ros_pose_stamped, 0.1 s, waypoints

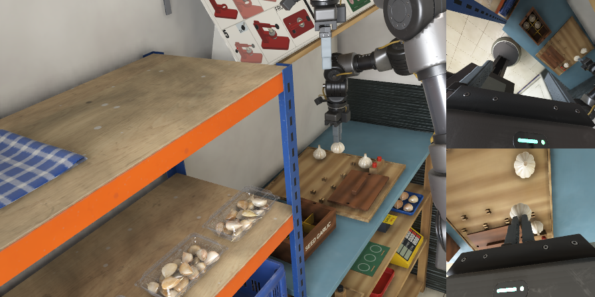R 572 -553 979, 0 0 -100, -12 -99 0, 7. L 426 -43 1463, 0 0 -100, 34 -94 0, 110. Base. Camera 53 1015 1811, 49 -75 -45, -86 -49 -12
right_pose: {position: {x: 0.5718, y: -0.5525, z: 0.9791}, orientation: {x: -0.998, y: 0.062, z: -0.002, w: 0.001}}
right_gripper: {position: 0.0073}
left_pose: {position: {x: 0.4258, y: -0.0432, z: 1.4633}, orientation: {x: -0.985, y: -0.173, z: 0.000, w: 0.000}}
left_gripper: {position: 0.1100}
base: {forward: 0.0000, left: 0.0000, turn_left: 0.000}

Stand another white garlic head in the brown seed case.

right_pose: {position: {x: 0.5684, y: -0.5268, z: 0.9971}, orientation: {x: -0.998, y: 0.062, z: -0.001, w: 0.000}}
right_gripper: {position: 0.0004}
left_pose: {position: {x: 0.4260, y: -0.0425, z: 1.4627}, orientation: {x: -0.985, y: -0.173, z: -0.001, w: 0.000}}
